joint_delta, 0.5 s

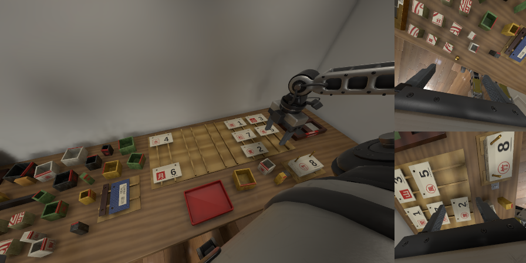R joints 40 106 -63 113 -86 66 -68, 276 -492 95, 0 0 -100, -97 23 0, 71. L joints 89 85 -89 134 90 -90 49, 300 312 154, 0 0 -100, 0 -100 0, 110. Torso joints 411. Base. Head -31 45. Camera 110 -42 487, 60 -36 -71, -52 -86 0

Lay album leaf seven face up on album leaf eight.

R514255602362384646570500 L500500500500500500500500 B500500500
